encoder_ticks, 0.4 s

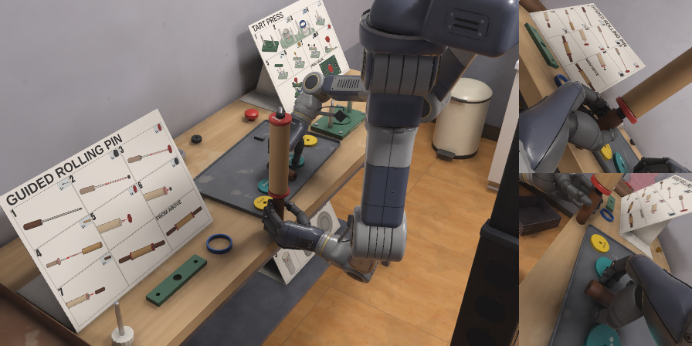R joints 5 28 -9 47 50 -75 -97, 493 -75 23, 1 12 -99, 6 99 12, 41, tips 15 19 124, 24 75 125, 6 75 125, -10 40 66, -22 39 59. L joints -59 -4 1 38 66 87 59, 386 99 66, 88 -45 13, -44 -89 -11, 20, tips 15 -28 125, 21 -64 126, 5 -62 125, -12 -61 121, -27 -59 108. Torso joints 748. Base. Camera -273 969 904, 52 -64 -57, -77 -64 0
2106,2369,1942,2581,2618,1191,943,41,15,19,124,24,75,125,6,75,125,-10,40,66,-22,39,59,1382,2000,2059,2477,2800,3033,2717,20,15,-28,125,21,-64,126,5,-62,125,-12,-61,121,-27,-59,108,748,0,0,2048

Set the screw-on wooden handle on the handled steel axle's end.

2106,2369,1942,2581,2618,1191,943,26,15,27,125,24,66,125,6,66,125,-10,40,66,-21,39,60,1382,2000,2059,2473,2801,3031,2717,5,13,-59,113,20,-45,120,4,-57,123,-11,-57,120,-27,-58,108,748,0,0,2048
